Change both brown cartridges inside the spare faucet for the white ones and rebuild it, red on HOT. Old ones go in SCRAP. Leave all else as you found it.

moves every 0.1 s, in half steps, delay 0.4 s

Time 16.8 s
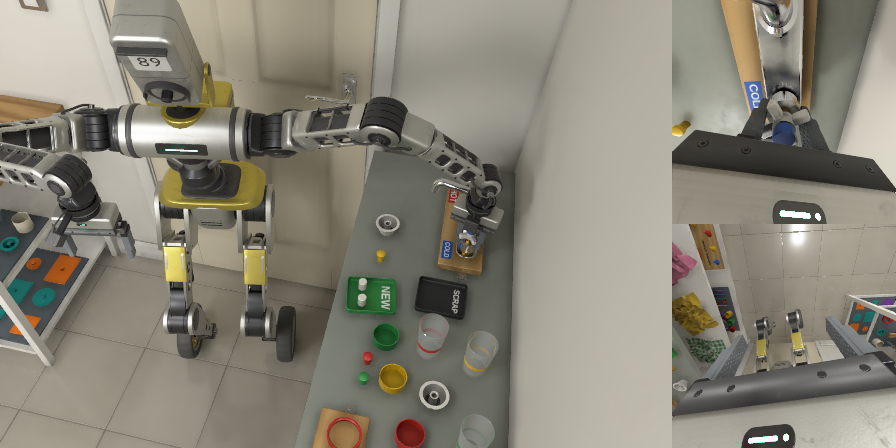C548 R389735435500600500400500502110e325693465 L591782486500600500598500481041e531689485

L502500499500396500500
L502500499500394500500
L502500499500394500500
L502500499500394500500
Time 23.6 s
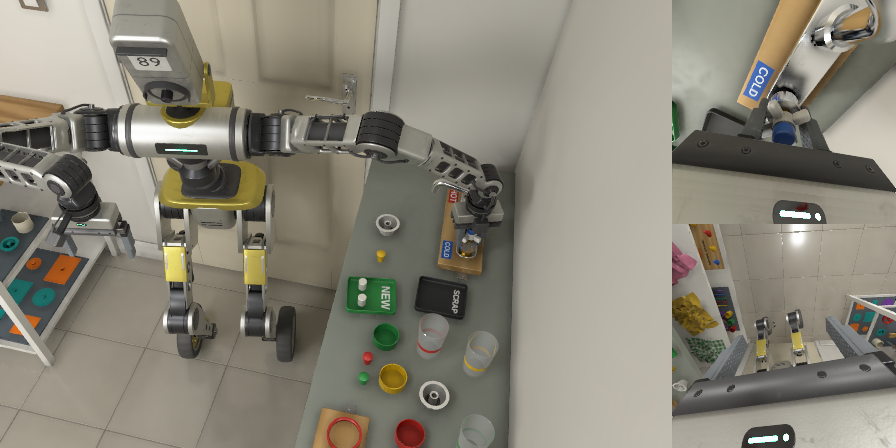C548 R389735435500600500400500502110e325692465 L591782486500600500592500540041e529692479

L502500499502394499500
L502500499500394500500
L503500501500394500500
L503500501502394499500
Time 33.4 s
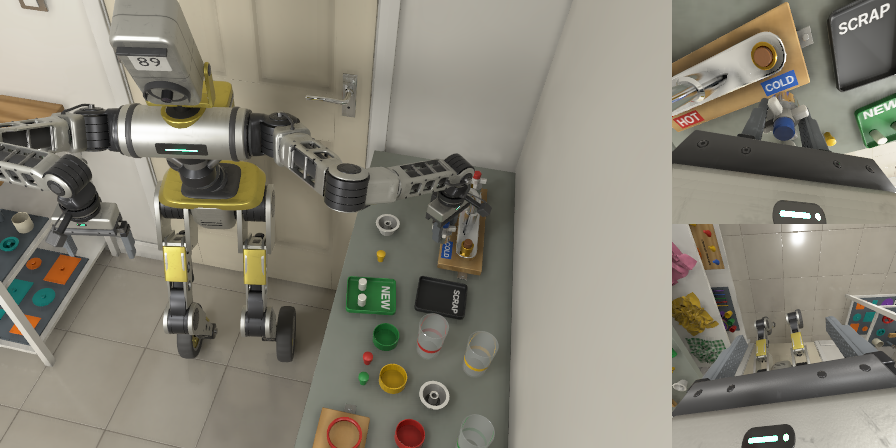C548 R389735435500600500400500502110e325693465 L568783491501600500427500431040e510706455

L498524501
L501518502
L500510500
hold
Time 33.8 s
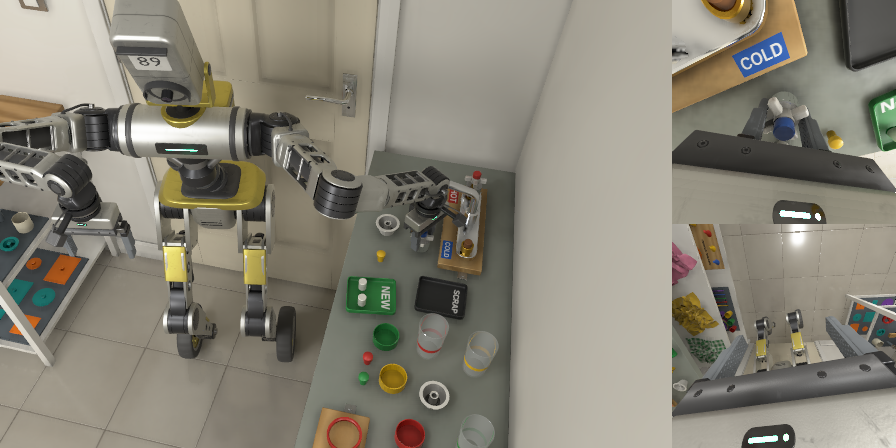C548 R389735435500600500400500502110e325692465 L563792492500600500427500431040e509708454

hold
L500502500500500500517
hold
hold
hold
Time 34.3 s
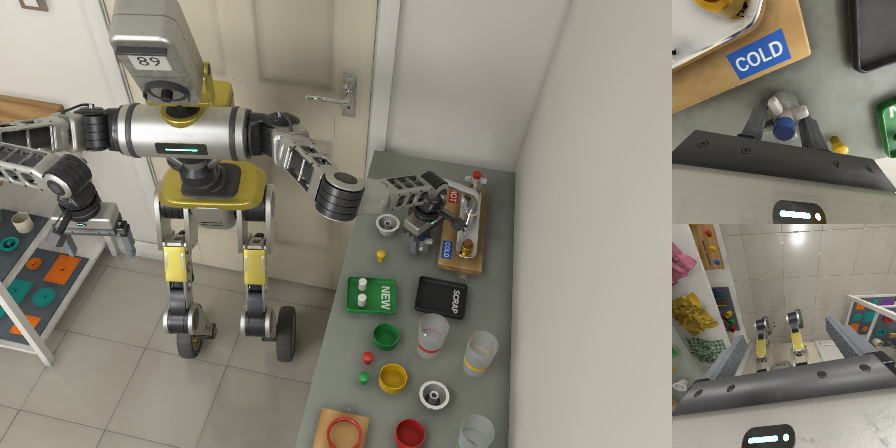C548 R389735435500600500400500502110e325692465 L563794492500600500427500431040e509710454

L500496500
L500476500
L500450500
L500430500
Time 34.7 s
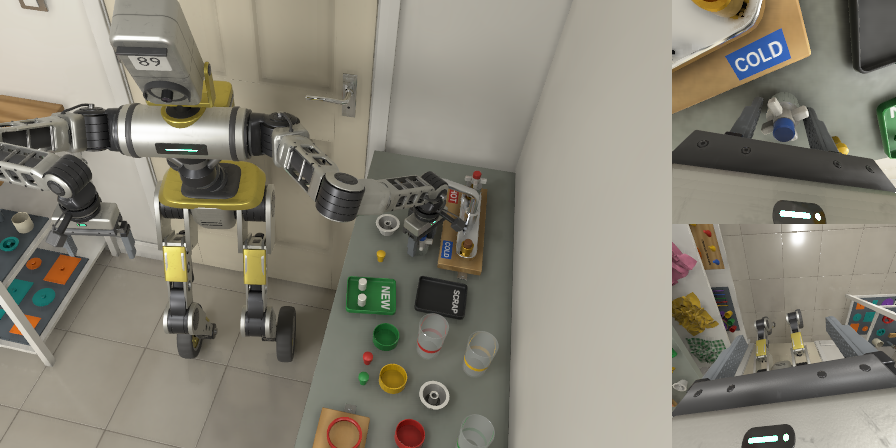C548 R389735435500600500400500502110e325692465 L563795492500600500427500431057e509710454

L506424498
L529434493
L556448488501500502476
L582468483
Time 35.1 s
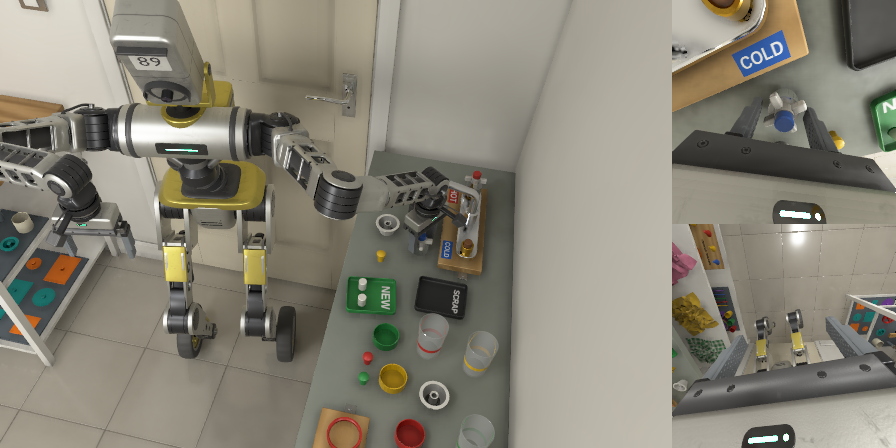C548 R389735435500600500400500502110e325692465 L563785492500600500427500431057e507705454

L597486481
L592506481
L580522484
L550534489
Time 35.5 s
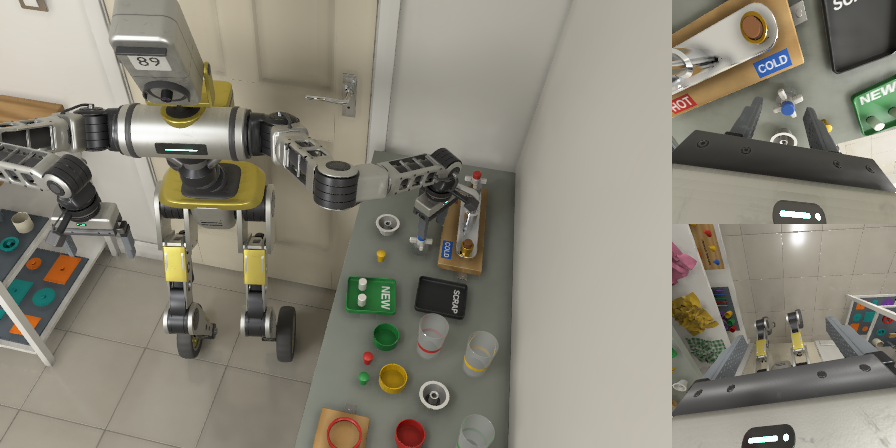C548 R389735435500600500400500502110e325692465 L574773489500600500427500431033e512703457

L520542494
L503538498
L500528500
L500516500
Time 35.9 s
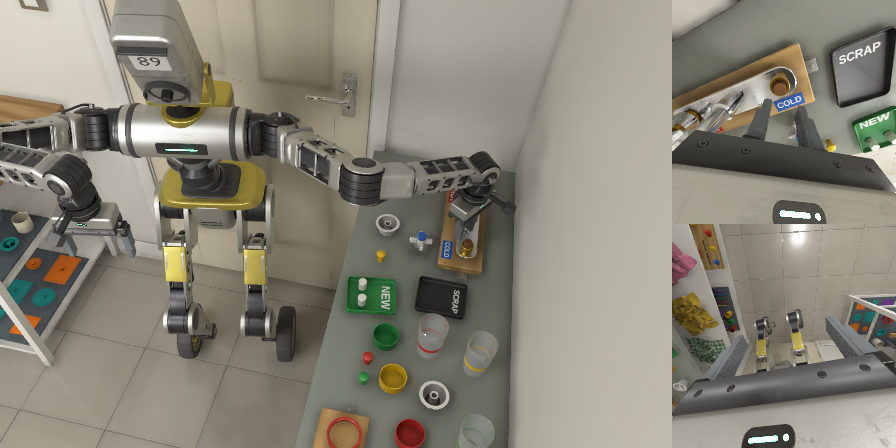C548 R389735435500600500400500502110e325692465 L590776486499600501427500431033e524709464

hold
hold
hold
L500500500500500500466
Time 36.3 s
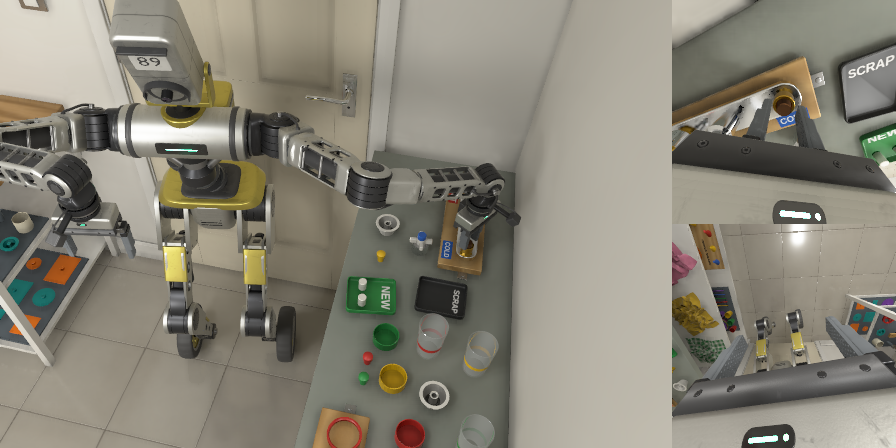C548 R389735435500600500400500502110e325692465 L591783486500600500427500431033e524712465

hold
hold
hold
L500492500
L500478500
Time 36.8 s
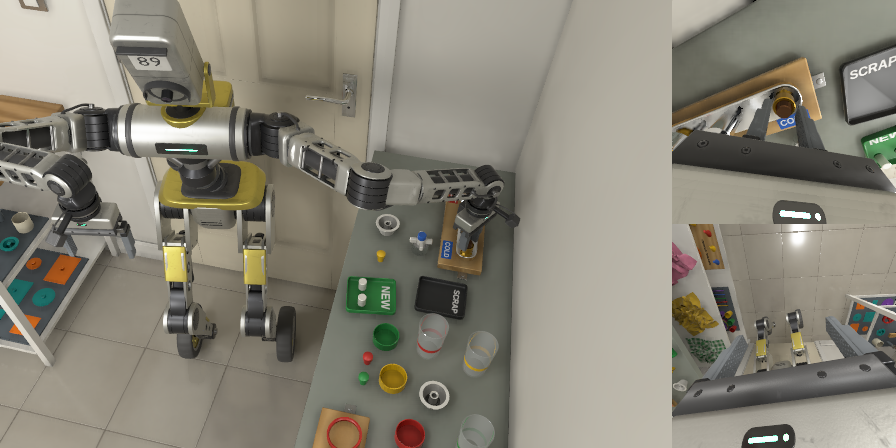C548 R389735435500600500400500502110e325692465 L591783486500600500427500431019e524712464

L500462500
L500450500
L498434497
L494436487
L487470468
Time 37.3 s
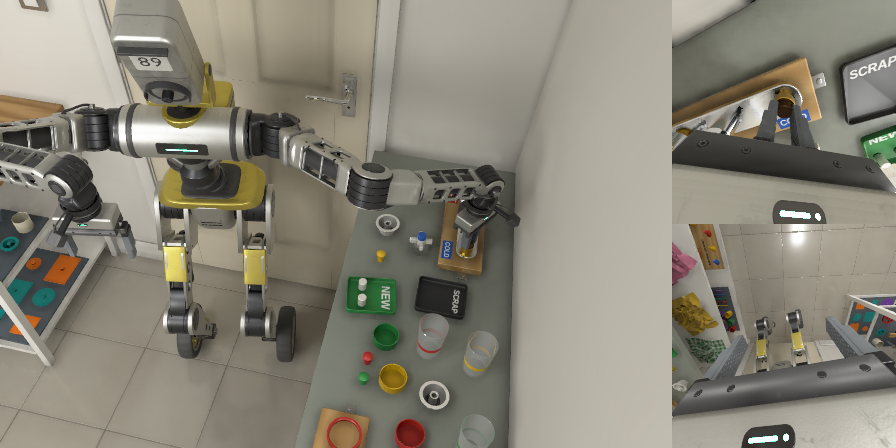C548 R390735435500600500400500502110e325692465 L592781486499600500427499431018e524711465

L476500440
L467514419
L463520409
L463528409
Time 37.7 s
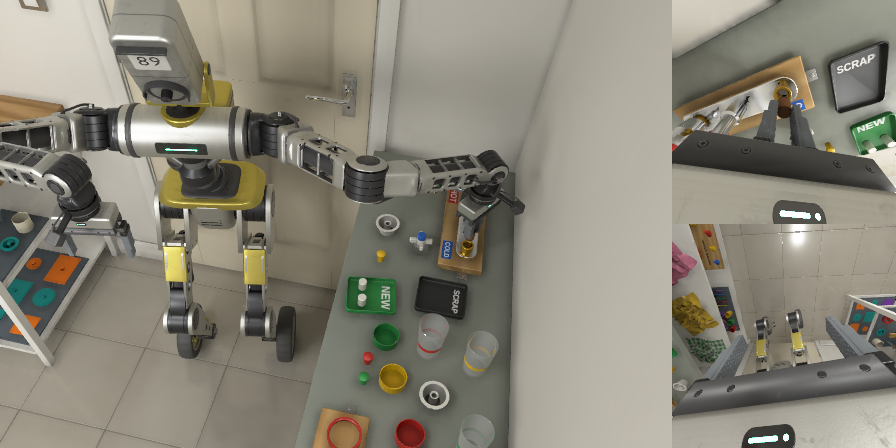C548 R389735435500600500400500502110e325692465 L590769482500600500427500431018e521706463

L466532413
L473532427
L480530451
L489524476
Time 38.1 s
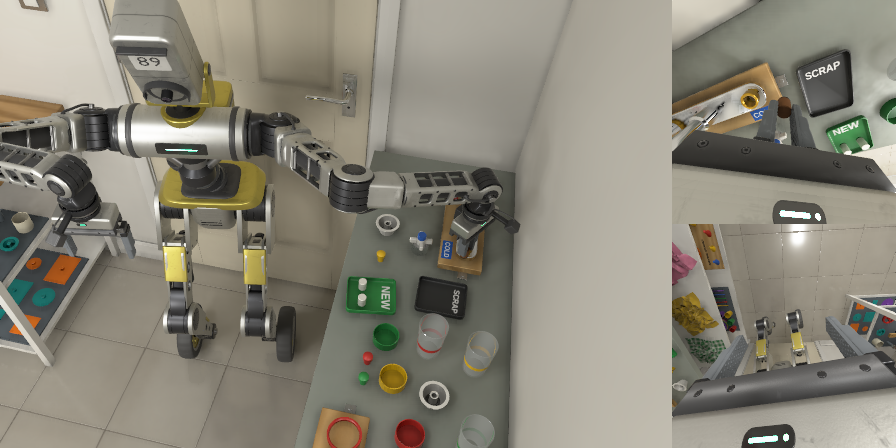C548 R389735435500600500400500502110e325692465 L583773466500600501427500431018e511709455

L496510490
hold
hold
hold
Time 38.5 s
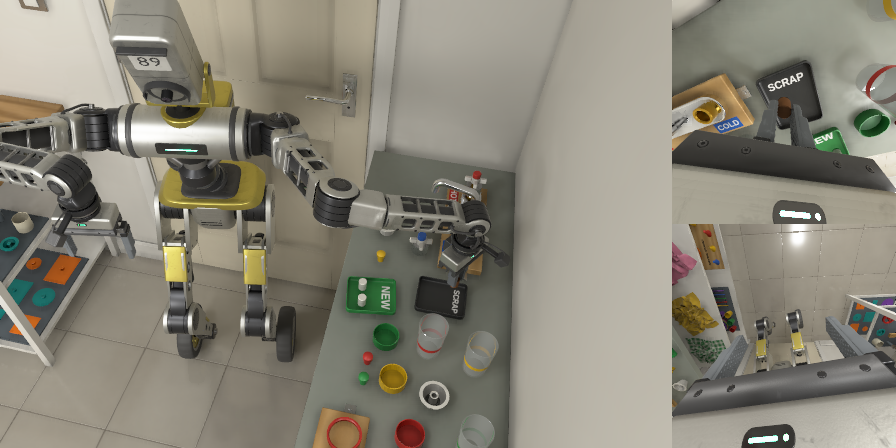C548 R389735435500600500400500502110e325692465 L578780452500600501427500431018e507713452

L501518502
L501538502
L503542501499502498500
L502534499
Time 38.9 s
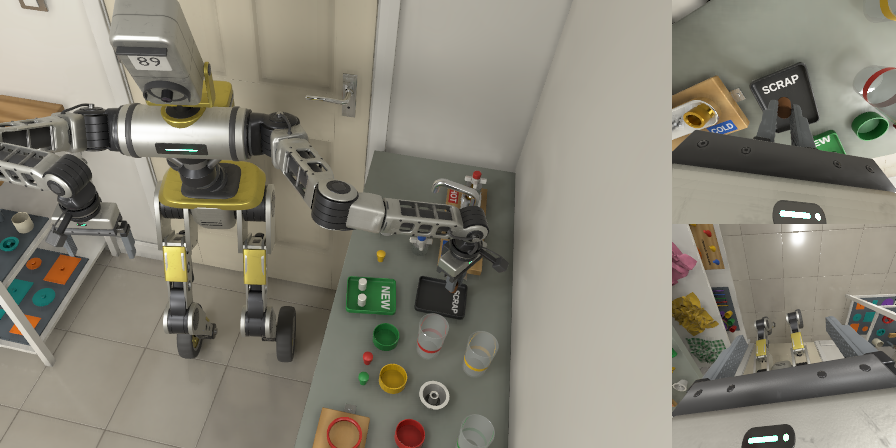C548 R389735435500600500400500502110e325692465 L578781452500600500427500431018e507713452

L500526500500500500500
L498522501
L500512500
hold
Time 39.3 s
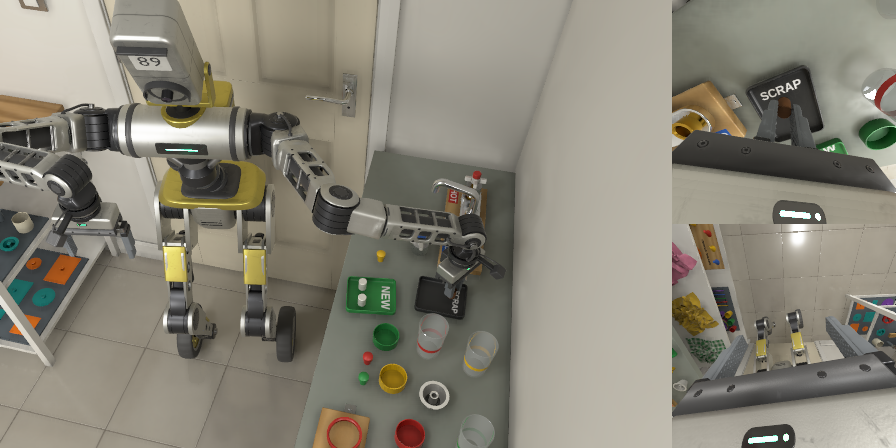C548 R389735435500600500400500502110e325692465 L578788452500600500427500432018e507717452

hold
L500502500500500500516
hold
hold
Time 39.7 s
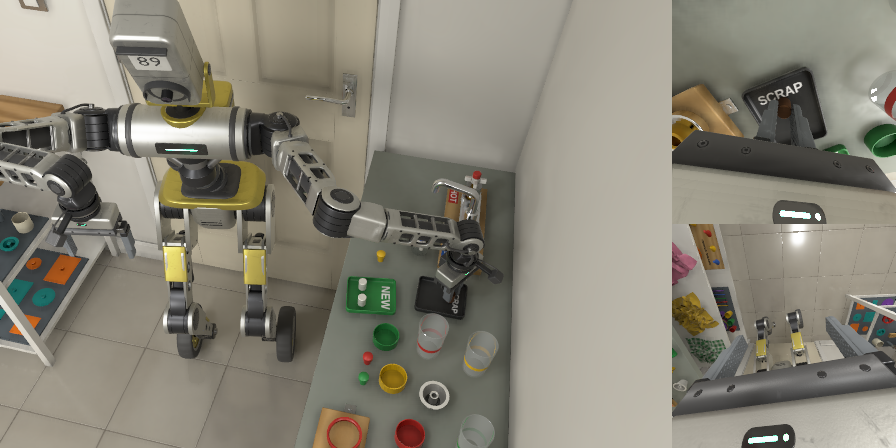C548 R389735435500600500400500502110e325692465 L578791452500600500427500432018e508719452

hold
L500496500
L500476500
L496456500e493470500
L479450504e475460495
